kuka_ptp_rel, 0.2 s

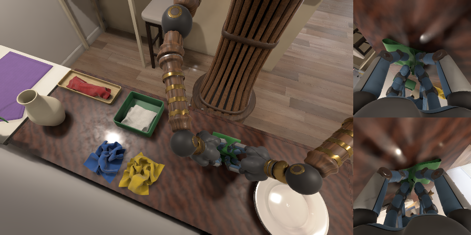R joints 14 72 -93 42 113 -82 -110, 774 -19 36, -35 43 -83, -58 60 56, 29, tips 0 -24 179, 24 0 179, 0 24 179, -24 0 179. L joints 24 72 -96 53 114 -77 -103, 768 61 36, -29 -49 -82, 50 66 -56, 30, tips 0 25 179, 25 0 179, 0 -25 179, -24 0 179. Torso joints 353. Base. Camera 1036 -112 745, -44 -15 -88, -35 93 2

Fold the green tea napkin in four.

R: PTP_REL {A1 -0.33, A2 0.99, A3 -2.30, A4 -0.53, A5 2.21, A6 0.96, A7 -0.73}
R: GRIP(29.9)
L: PTP_REL {A1 -0.40, A2 0.02, A3 0.28, A4 -0.84, A5 -0.08, A6 -0.10, A7 -0.49}
L: GRIP(29.7)
